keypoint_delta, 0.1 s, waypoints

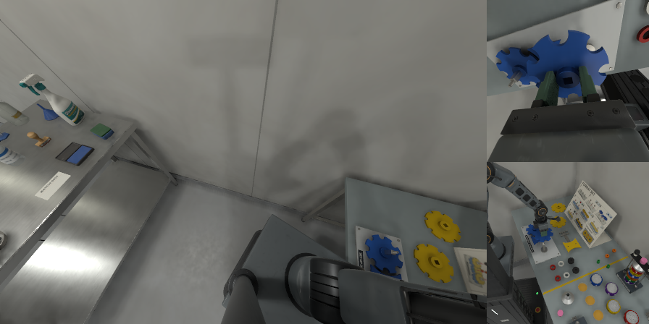R 518 608 -127, 0 100 1, -36 1 -93, 37. Base. Camera 1600, 0 86 52, 100 0 0

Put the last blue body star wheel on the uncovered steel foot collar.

R486502478496500489501499508 B500500500
